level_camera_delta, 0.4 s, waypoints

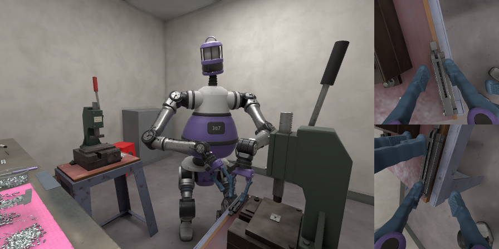R 191 406 736, 52 74 -42, -58 67 46, 48. L 212 398 638, -23 94 -26, -78 -2 63, 28. Camera 1107, 0 16 99, 100 -1 0

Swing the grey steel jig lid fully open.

R500500500 L500529502
